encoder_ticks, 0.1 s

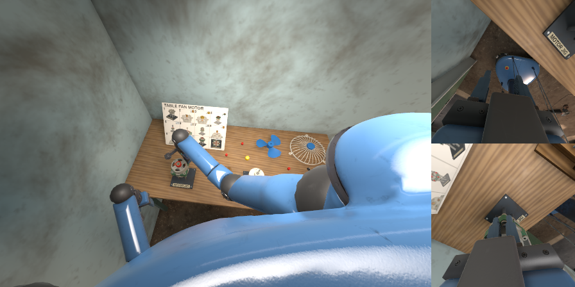R joints -24 22 75 0 -96 90, 525 -16 959, 0 1 -100, -91 -42 0, 16. L joints 6 -12 113 0 -101 -5, 358 243 948, 0 0 -100, 2 -100 0, 52. Torso joints 845. Base. Camera 96 -24 1757, 50 -19 -84, -35 -94 0
1774,2293,2897,2052,953,3067,16,2112,1912,3336,2049,895,1995,52,845,0,0,2048

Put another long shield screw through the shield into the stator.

1775,2293,2917,2052,933,3066,16,2112,1911,3336,2049,895,1995,52,845,0,0,2048
